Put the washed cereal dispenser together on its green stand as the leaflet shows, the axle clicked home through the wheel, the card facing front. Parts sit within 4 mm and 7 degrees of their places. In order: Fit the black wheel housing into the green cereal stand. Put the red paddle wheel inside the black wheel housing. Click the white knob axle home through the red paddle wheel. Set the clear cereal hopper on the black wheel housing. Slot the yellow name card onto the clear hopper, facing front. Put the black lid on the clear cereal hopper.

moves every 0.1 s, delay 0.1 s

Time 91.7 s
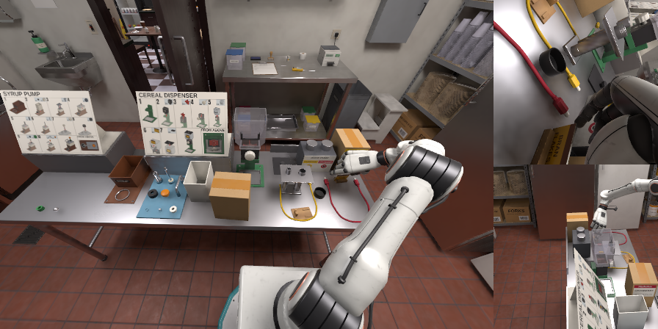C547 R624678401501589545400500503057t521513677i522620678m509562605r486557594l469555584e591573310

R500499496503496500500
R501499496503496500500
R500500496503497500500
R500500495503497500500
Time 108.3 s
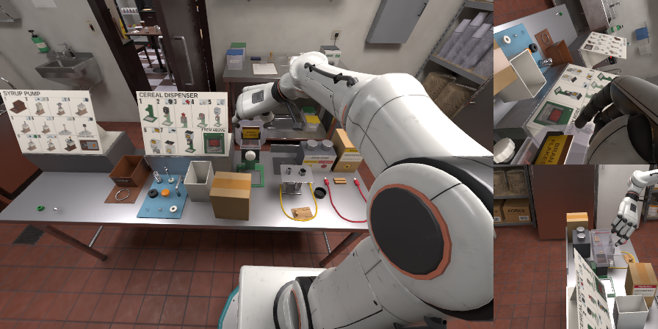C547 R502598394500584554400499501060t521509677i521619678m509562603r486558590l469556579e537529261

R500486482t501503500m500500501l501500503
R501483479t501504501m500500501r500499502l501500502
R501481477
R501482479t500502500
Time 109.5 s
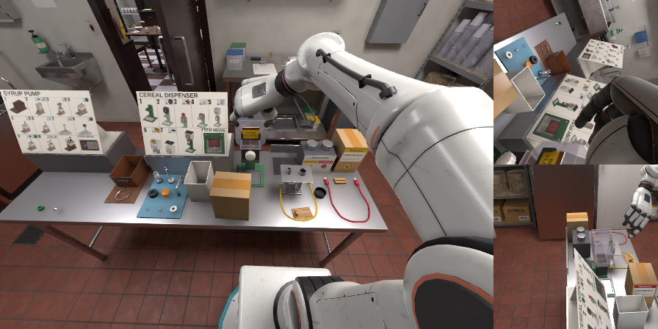C547 R502586380500584554400499501056t521513677i521619678m509562605r486557594l470555584e538530246

Rt500483501i507515501m498513544
Rt500477499i508523499m498553565
Rt500479498i508516499m501582553
Rt500487498i506508500m502572526
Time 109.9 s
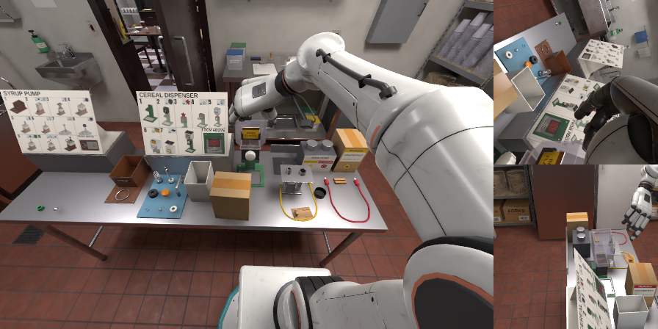C547 R502586380500584554400499501101t521494677i529640679m507592665r486557594l470555584e538530246

Ri504505499m502534503
Rm501512499
hold
R500494500t500505501i500496500m500495500
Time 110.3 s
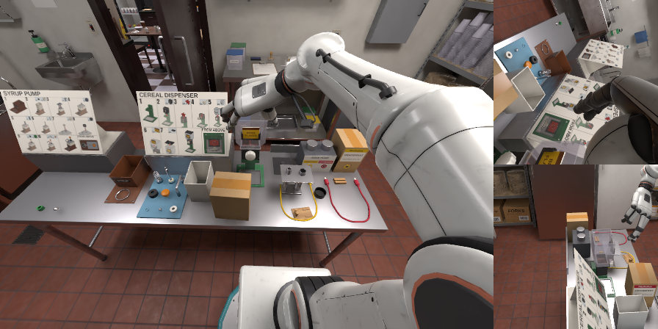C547 R502586380500584554400499501136t521485675i533645678m509647678r486557594l470555584e538530246

R501484500t500511501i500490500m500487500
R509484500498500499500t500515501
R522494501495499498500t500513500i500496498m500488500
R532512502492498497500t500512500i500494499m500488500
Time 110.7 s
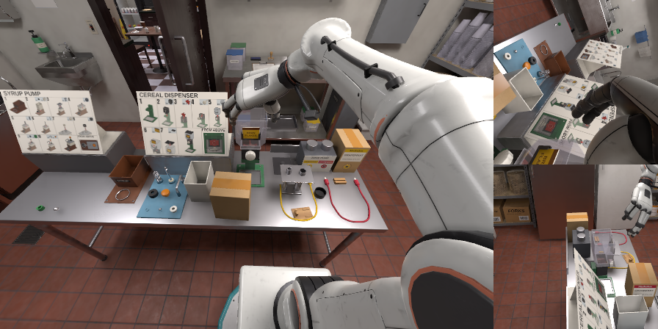C547 R504581380501585552400500501116t521498677i533635679m509636678r486557594l470555584e538529247

R538529500490498497500t500513500i500489500m500488500
R539540497490498497500t500513500i500488500m500488500
R540542493490498498500t500512500i500489500m500488500
R539540491490497499500t500510500i500489500m500488500
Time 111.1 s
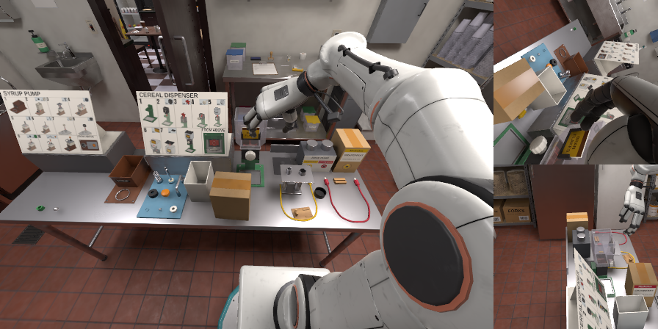C547 R520595379502592540400504497087t521513677i533623678m509620678r486557594l470555584e537529256

R540540491490497500500t500510500i500488500m500488500
R540542496490497501500t500509500i500488500m500488500
R540543502490497501500t500509500i500488500m500490500
R535542513491497502500t500509500i500490500m500495500
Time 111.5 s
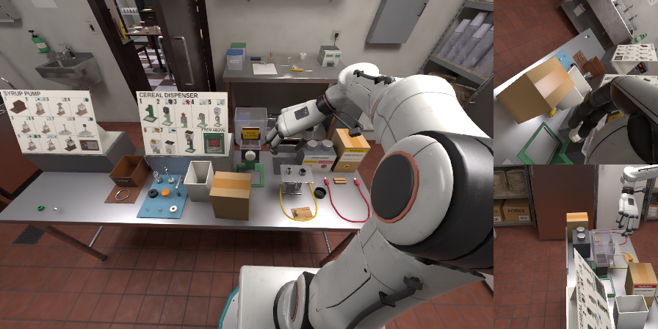C547 R537613376499596527400501492060t521525677i533609678m509605678r486557594l470555584e540530267

R531542525493498502500t500502500i500495500m500497500
R524539535495499501500t500502500i500497500
R516536540
R509535543500500499500t500505499i500496499m500498499r500500497l500501498
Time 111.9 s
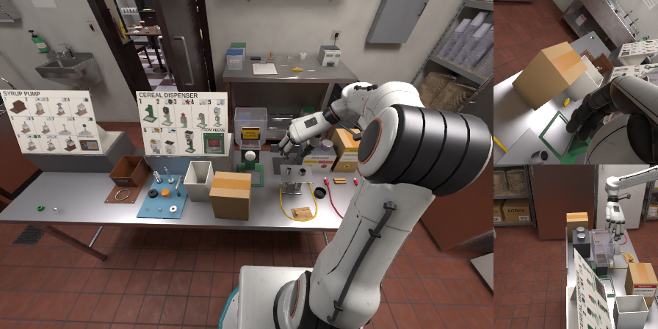C547 R549631387494598516401496489049t521530677i533601678m509600678r486557594l470555584e550537290

R504535545t500501500i500499500m500500501r500500501l500501500
R500535544501500499500t500503500i500498500m500498500r500500499
R498538542t500500501i500502500m500501500r500500502l500500502
R497539539
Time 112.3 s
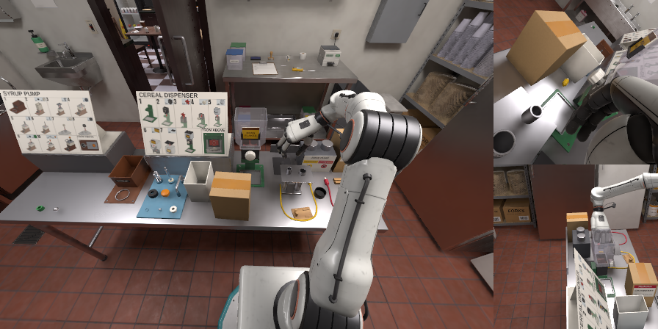C547 R551647406494599515401496488044t521533676i533599678m509599678r486557593l470556584e556550310

R496538534t500499500m500501500
R496532526
R496525519
R497514512
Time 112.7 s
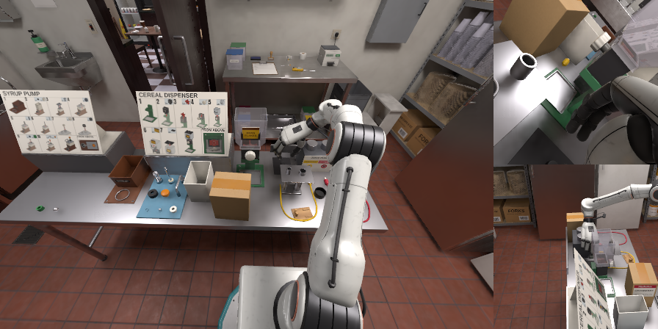C547 R550663420495599515401496488046t521533677i533600678m509600678r486557594l469556585e558565324

R498505505
hold
hold
hold
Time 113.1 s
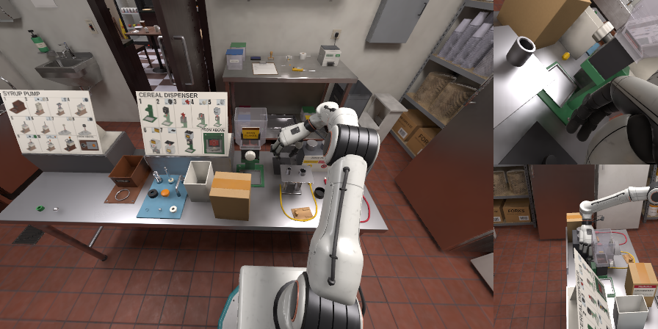C547 R549665422495599516401497488046t521533677i533600678m509600678r486557594l469556585e558569327

hold
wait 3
R501508500500499500500
R502517501500498500500
R502523502
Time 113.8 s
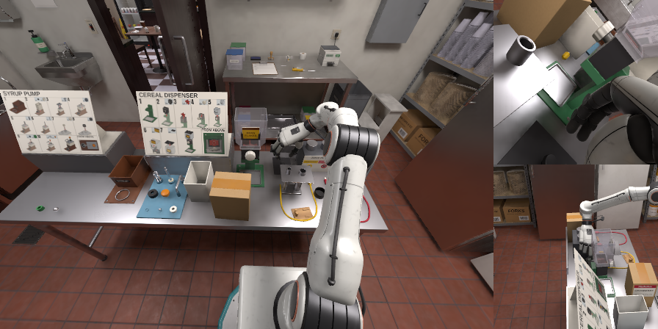C547 R549667423495599516401497488046t521532677i533600678m509600678r486557594l469556585e558569327

R502523503501499500500
R501522502
R500519502500499500500
R500516502
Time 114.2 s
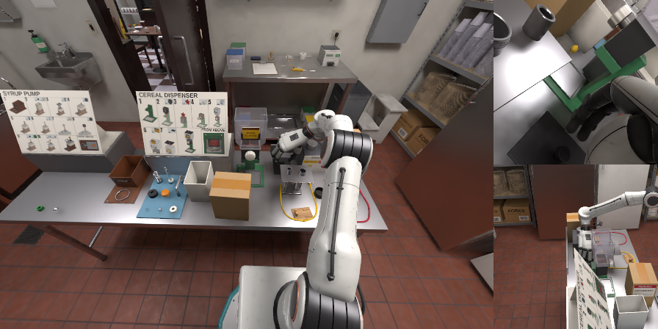C547 R550677424494598516401497486046t521532677i533600678m509600678r486557594l469556585e559576331

R500513501
R500507500
hold
hold
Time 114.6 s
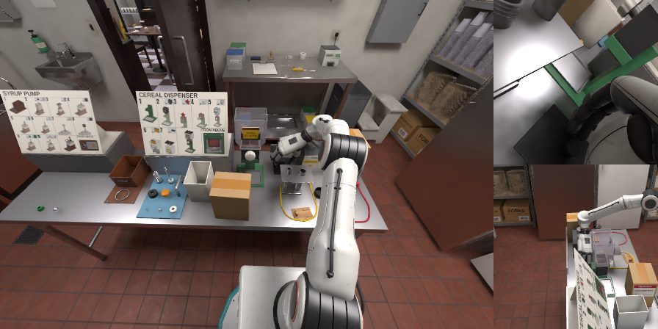C547 R550683425494599516401497485046t521532677i533600678m509600678r486557594l469556585e560580333

Rt500503500i500498500m500498500
Rt500505500i500496500m500496500
Rt500505500m500496500
Rt500505500i500496500m500496500
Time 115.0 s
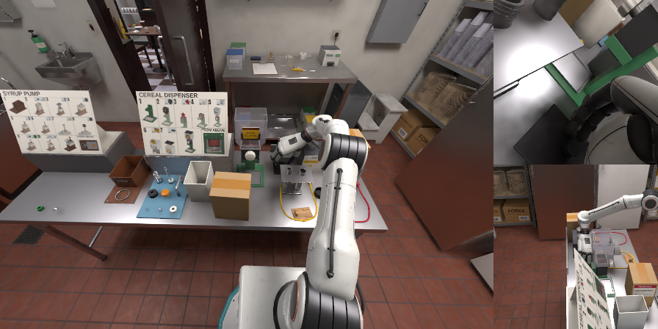C547 R550683425494599516401497485040t521536677i533598678m509597678r486557594l469556585e560580333

Rt500504500i500496500m500496500
Rt500504500m500496500
Rt500504500i500496500m500496500
Rt500504500i500496500m500496500
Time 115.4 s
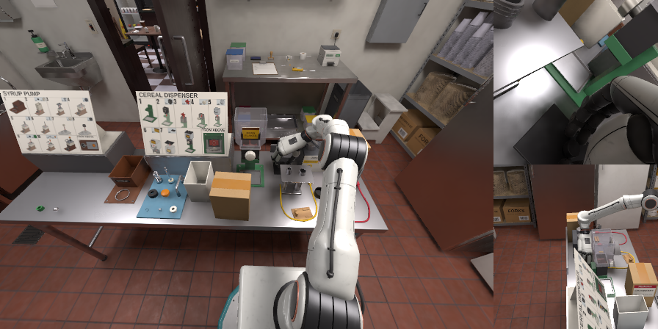C547 R550683425494599516401497485030t522541677i533593678m509592678r486557594l469556585e560579333

Rt500504500m500496500
Rt500504500i500496500m500496500
Rt500504500i500496500m500496500
Rt500504500i500496500m500495500
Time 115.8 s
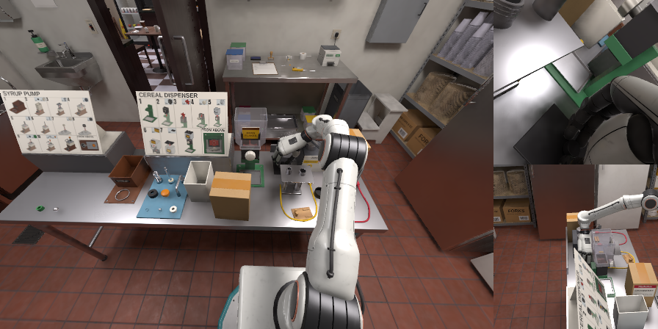C547 R550683425494599516401497485021t522546677i533589678m509588678r486557594l469556585e560579333

Rt499499500i500496500m500501500
Ri500496500m500501500
Rt500505499i500499500m500497499r500500499l501500499
Rt501513497i500497499m500493498r500500496l501500497
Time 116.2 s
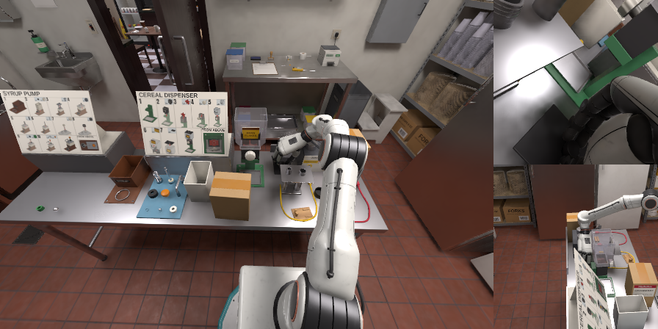C547 R550683425494599516401497485020t521545677i533585678m509588678r486557594l469556585e560579333

Rt501514497l501501496
Rt501513496i499496498r500500496l501501496
Rt501513496i499495498m500493497r500500496l501501496
Rr500500496
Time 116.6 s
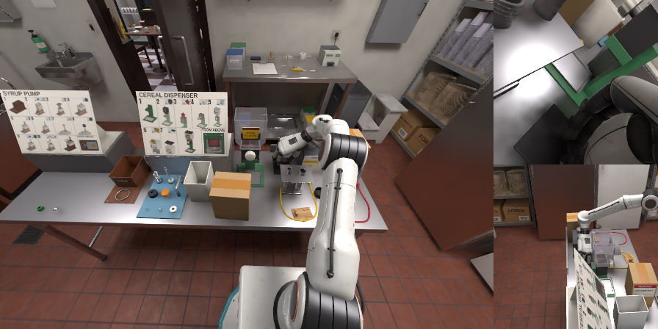C547 R550683425494599516401497485016t522548677i534585678m509586678r486557590l470557580e560579333

Rr500501496l500501497
R500497500m499493497r500501496l500501497
R500489500
R500480499r500501496l500501497
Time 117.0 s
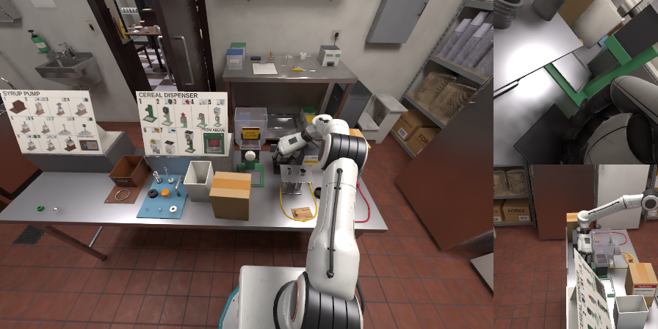C547 R550682425494599516401497485016t522548676i534585678m509586678r486558585l470558576e560580332

R500473498501500500500
R498470500501501500500t501513496r499501497l500501497
R492469509504502501500t501515496i499494498m500492497r499502498
R484468519508504503500t501517495i498493498m500491497
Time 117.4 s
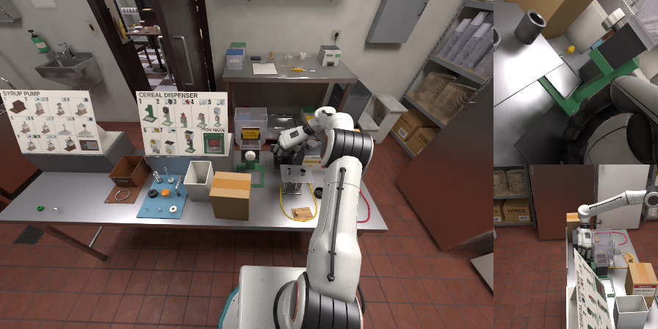C547 R549671425495598518401497486016t522548676i534585678m509586678r486559581l469559573e559574330

R477467527511506504500t501518494i498492497m500490496r500502499
R474466531512507505500r500502499
R473463534513508505500
R474460535515509505500
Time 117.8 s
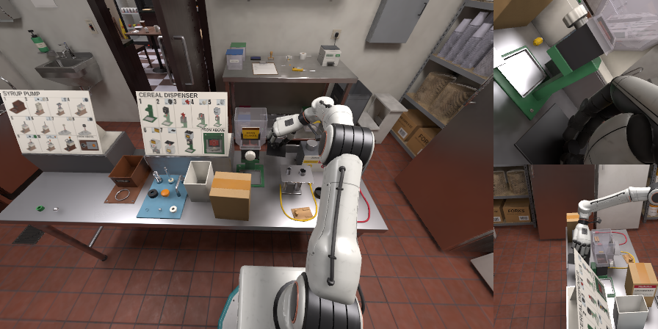C547 R539656439491594534400492495015t522549676i533585677m509586678r486561580l469559572e555569327

R476459532515509505500
R478456531515509505500
R480455529514510505500
R480452528514511506500
